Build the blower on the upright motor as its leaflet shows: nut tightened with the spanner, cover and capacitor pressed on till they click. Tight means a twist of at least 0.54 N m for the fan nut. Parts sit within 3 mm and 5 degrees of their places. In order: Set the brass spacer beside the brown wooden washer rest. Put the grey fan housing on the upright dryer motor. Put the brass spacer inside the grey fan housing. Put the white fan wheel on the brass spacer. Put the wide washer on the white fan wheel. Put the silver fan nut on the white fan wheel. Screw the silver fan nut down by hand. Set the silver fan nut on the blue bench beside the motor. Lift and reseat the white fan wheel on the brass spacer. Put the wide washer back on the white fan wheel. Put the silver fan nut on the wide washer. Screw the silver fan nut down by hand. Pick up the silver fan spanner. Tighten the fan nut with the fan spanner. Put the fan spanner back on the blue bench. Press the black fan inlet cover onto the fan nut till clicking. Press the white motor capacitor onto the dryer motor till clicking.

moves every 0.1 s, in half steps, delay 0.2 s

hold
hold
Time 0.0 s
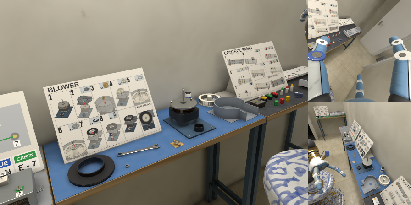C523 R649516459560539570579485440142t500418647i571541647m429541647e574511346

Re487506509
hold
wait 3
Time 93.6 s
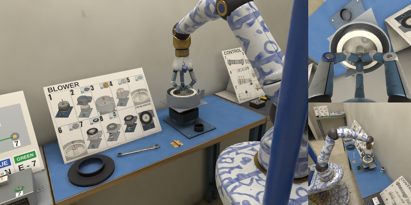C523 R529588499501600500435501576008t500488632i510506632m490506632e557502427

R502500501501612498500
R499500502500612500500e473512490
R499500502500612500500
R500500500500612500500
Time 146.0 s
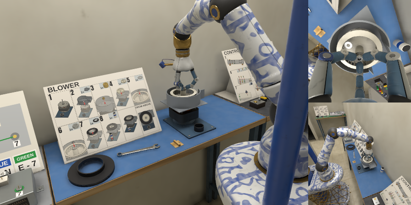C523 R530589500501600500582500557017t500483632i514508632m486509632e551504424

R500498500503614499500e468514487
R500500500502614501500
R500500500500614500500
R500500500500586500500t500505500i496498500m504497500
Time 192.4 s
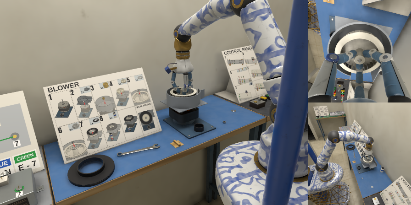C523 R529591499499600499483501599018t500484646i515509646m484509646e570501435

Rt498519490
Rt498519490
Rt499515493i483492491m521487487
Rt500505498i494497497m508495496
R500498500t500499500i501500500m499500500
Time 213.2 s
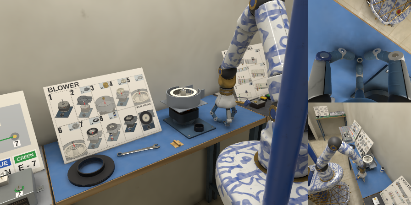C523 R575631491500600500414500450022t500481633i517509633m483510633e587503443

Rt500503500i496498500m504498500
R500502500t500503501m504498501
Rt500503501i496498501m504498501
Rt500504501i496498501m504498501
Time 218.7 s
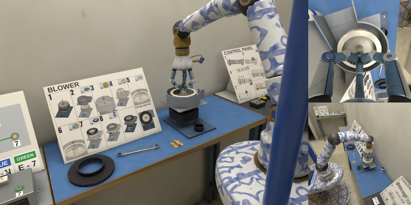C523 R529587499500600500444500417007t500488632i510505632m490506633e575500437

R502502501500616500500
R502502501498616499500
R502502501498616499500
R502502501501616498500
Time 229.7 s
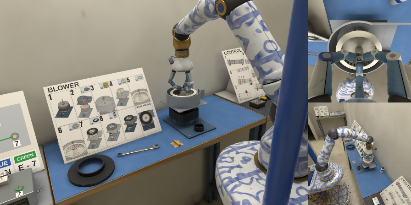C523 R530589500502600500598498520017t500483632i515508632m485508632e559501428

R500498500499384502500
R500500500499384502500
R500500500499386502500
R500498500498386499500
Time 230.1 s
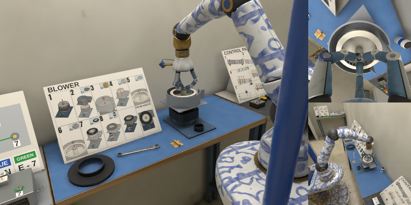C523 R529589500501600500547499588017t500483632i515508632m485509632e563500430

R500498500498384499500
R498500499499384502500
R500500500499384502500
R500500500497384501500
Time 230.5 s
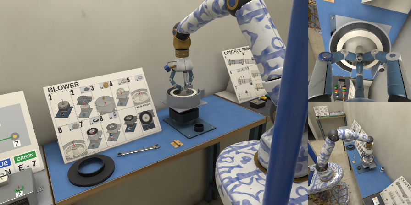C523 R529589500500600500463500593017t500483632i515508632m485509632e567500432

R500500500497386501500
R500500500499386502500
R500500500499384502500
R500500500500384500500
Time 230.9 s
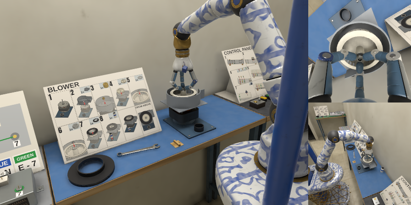C523 R529589500500600499405500532018t500483632i515508632m485509632e571500435

R500500500500386500500
R501500498497384501500
R500500500497384501500
R500500500499386502500
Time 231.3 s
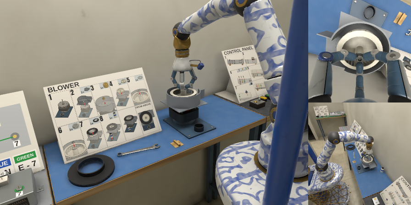C523 R529589499501600499421500438018t500483632i515508632m485509632e574501437

R500498500499396502500t500503500i498499500m503498500
R500498500500438500500t500505500i496498500m504497500
hold
R501500498500498500500t500504501i496498501m504497500
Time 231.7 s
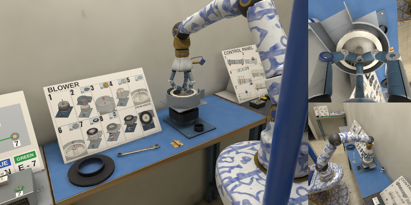C523 R529589500501600499469499405013t500486632i513507632m487507633e577502439

Rt500499500i500501500m501500499
Rt500502498i497499498m504498497
Rt500504496i494497495m508496494
R500500500t500505496i493496495
R500500500500510500500t500504498i496497497m506497496
R500500500502554501500
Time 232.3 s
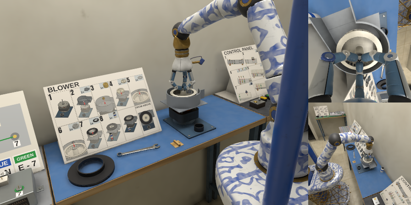C523 R529589499501600499470499405008t500488631i510506631m489506632e577502439

R500500500503596499500
R500500500501612498500i495497497m506496496
R500500500500616500500t500504497i494497496m507496495
R502500501500616500500t500505497i493496496m507495495
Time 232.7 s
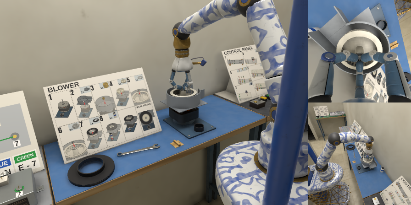C523 R529589499501600499422500438008t500488632i511506631m490506632e575501437

R502500501501616498500i493496495
R502500501501616498500t500505497
R502500501501616498500
R502500501501616498500
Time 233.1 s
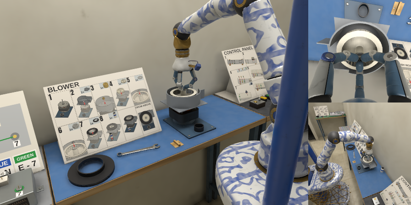C523 R529589499500600499401501510008t500488632i511506631m490506632e571500435

R502500501503616499500
R502500501503616499500
R502500501500616500500
R502502501500616500500
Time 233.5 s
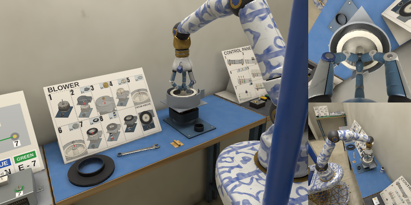C523 R529589499501600500453500588008t500488632i511506632m490506632e568500433

R502502501503616499500
R502502501503618499500
R502502501501616498500
R502502501501616498500
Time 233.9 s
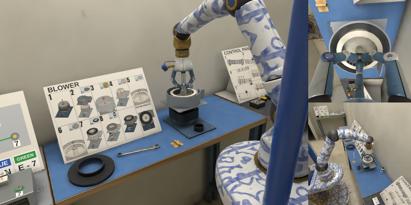C523 R529589499501600501539499592008t500488632i511506631m490505632e564500430

R502502501503616499500
R502502501503616499500e474504488
R502502501500616500500
R502502501500616500500
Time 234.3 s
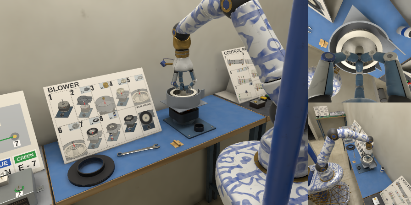C523 R529589499501600501592499540008t500488632i511505631m490505632e560501428

R502502501501616498500
R502502501501616498500
R502502501501604498500
R502502501501562498500
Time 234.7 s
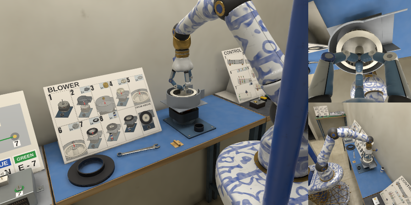C523 R529589499501600500584499445008t500488632i510505631m489505632e555502426

hold
R502502501500502500500
R502502501500500500500t500506496i494496496
hold
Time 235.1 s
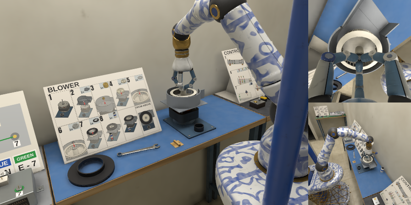C523 R529589499502600500565499424008t500488632i510506631m489505632e553503426

R500500500
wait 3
Rt500505497i496496497m506497496
Rt500502499i498498499m502499499
Rt500499500i501500500m499500500
Ri501501500m499501500
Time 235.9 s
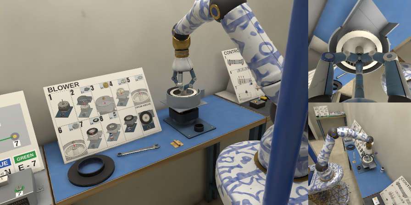C523 R529589499502600500565499424010t500486632i511506631m488506632e553503426

Rt500498500i502501500m498501500
Rt500497500i503502500m498501500
Rm498501500
Rm498501500
R500500500500496500500m499501500
R502500501500456500500i501501501m499501500
R502500501499410502500
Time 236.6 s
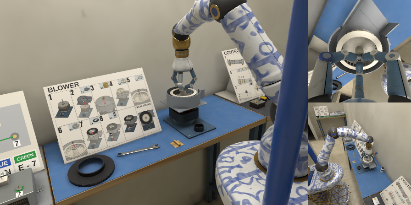C523 R529589499502600500566499425016t500484632i514508631m486507632e553503426

R502500501497390501500t500499501
R500500500498386499500
R500500500499384502500m500501500
R500498500499384502500
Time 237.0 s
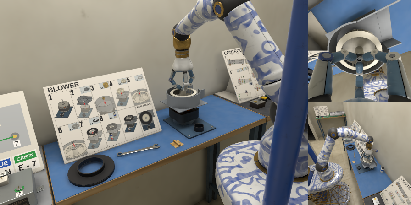C523 R529589500502600500600498491017t500483633i514508632m486508632e557501428

R500498500499384502500
R500500500499384502500
R500500500499386502500
R500500500499386502500
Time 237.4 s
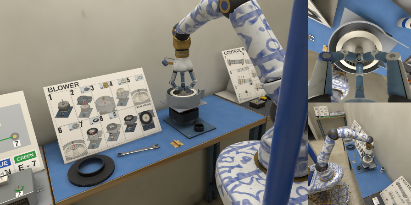C523 R529589499501600500578499562018t500483633i514508632m486509632e562500429

R500500500498384499500
R500498500498384499500
R500500500497384501500
R500500500499384502500
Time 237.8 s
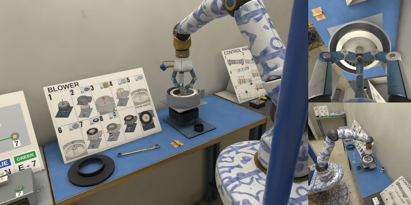C523 R529589500501600500503500600018t500483633i514508632m486509632e566500432

R500500500499384502500
R500498500497386501500
R500500500497386501500
R500500500499384502500
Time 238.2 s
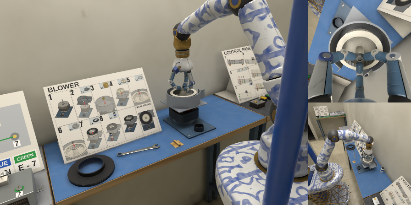C523 R529589499500600500425500566018t500483633i514508632m486509632e569500434

R500500500499384502500
R500500500500384500500
R498500499500384500500
R499500497497386501500
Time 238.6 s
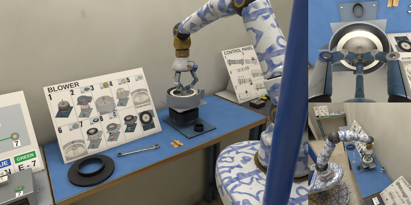C523 R529589500500600499401500485018t500483633i514508632m486509632e573501437

R501500498497386501500
R500500500499390502500t500503499i498499500m501499500
R500498500499428502500t500505499i496498500m504497500
R500498500500472500500t500505500
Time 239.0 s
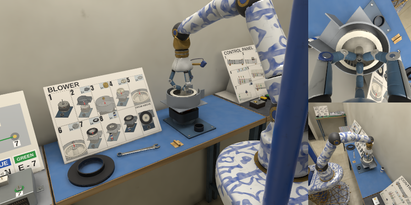C523 R529589499501600499456499410017t500483633i514508632m486509632e577501439

Rt500504500i496498500m504498500
Rt500499500i496497500m499500500
Rt500501499i497498498m503498498
Rt500504497i494497495m506496495
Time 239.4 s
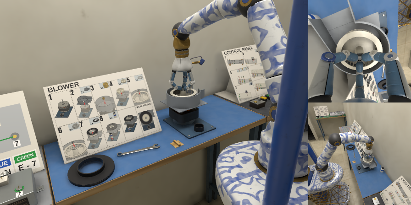C523 R529589499501600499467499405010t500487633i511506633m488507633e577502439

hold
R500500500500506500500i495497496
R500500500500544500500m505497497
R500500500501588498500
R500500500501612498500
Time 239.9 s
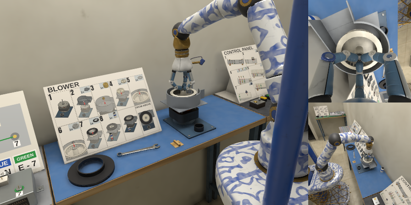C523 R529589499501600499455499411008t500488632i510506632m489506632e577501439

R502502501503616499500t500505497i494497496m506496496
R502502501503616499500i493496495m507496495
R502502501500616500500
R502502501500614500500
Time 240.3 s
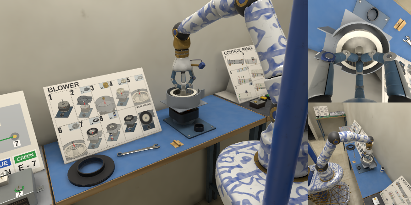C523 R529589499501600500403501476008t500488632i510506632m489506632e573500436

R502502501501614498500
R502502501501616498500
R502502501500616500500
R502502501501616498500
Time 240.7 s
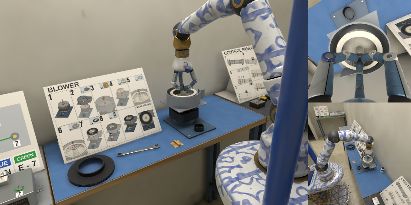C523 R529589499500600500426500567008t500488632i510506632m489506632e570500434

R502502501501616498500
R502502501503616499500
R502502501503614499500
R502502501500614500500
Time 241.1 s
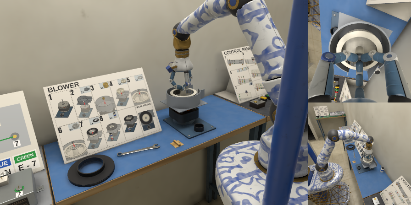C523 R529589500500600501504499600008t500488632i510506632m490506632e566500432

R502502501500616500500
R503502499501616498500
R503502499501614498500
R502502501501614498500
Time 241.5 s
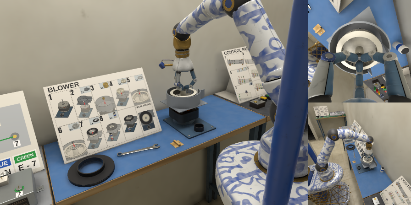C523 R529589500501600500572499569008t500488632i510506632m490506632e562500430

R502502501501616498500t500506496
R500502500501616498500e472506487
R500502500501614498500
R500502500503616499500
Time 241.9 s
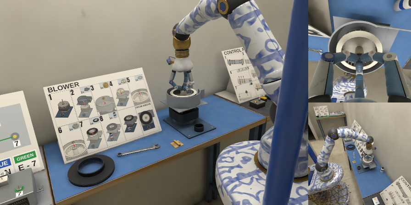C523 R529589499501600500599499490008t500488632i510506632m489506632e558501428

R502502501503610499500
R502502501501572498500
hold
R502502501500504500500
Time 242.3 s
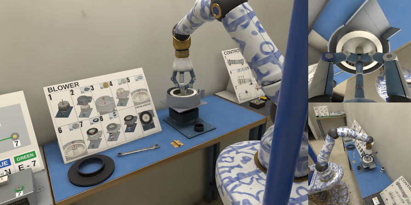C523 R529589499502600500566499424008t500488632i510506632m489506632e553502426

hold
R500500500
hold
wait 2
Rt500505496i494496495m506496496
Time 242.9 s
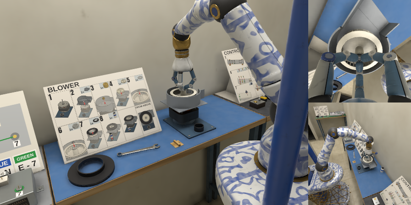C523 R529589499502600500565499424009t500487631i510506632m489506632e553502426

Rt500502498i497498498m503498498
Rt500499500i501500500m500501500
Ri501501500m499501500
Rt500498500i502501500m498501500
Rt500497500i502501500m498501500
Rt500497500i502501500m498501500
hold
Ri502501500
R500500500500466500500t500499501i502501501m499501501
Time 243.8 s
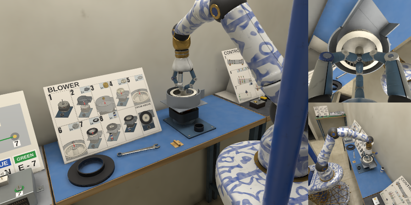C523 R529589499502600500565499424014t500484632i513507632m487507632e553502426

R502500501498418499500
R502500501497392501500m499501501
R502500501499386502500
R500500500499384502500
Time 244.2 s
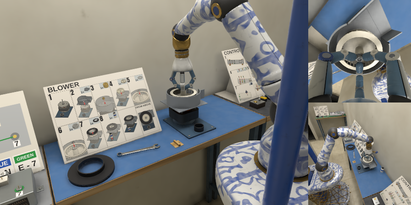C523 R530589500502600500590498456017t500483632i514508632m486508632e556502427

R501500498499384502500
R500500500499384502500
R502498501500386500500
R500498500498386499500
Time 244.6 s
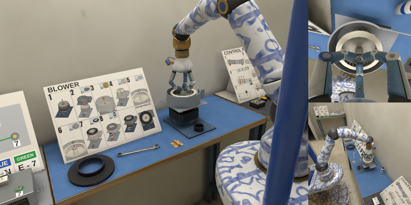C523 R529589499501600500592499540017t500483633i514508633m486508633e561500429

R500500500497384501500
R500500500497384501500
R500500500499386502500
R500498500499386502500
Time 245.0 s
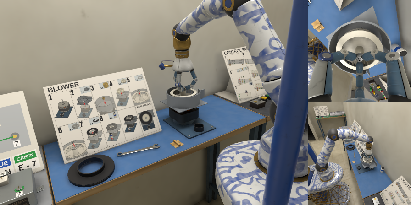C523 R529589500501600500517500598017t500483633i514508633m486508633e565500431

R500500500497384501500
R500500500497384501500
R500500500499384502500
R500500500499384502500
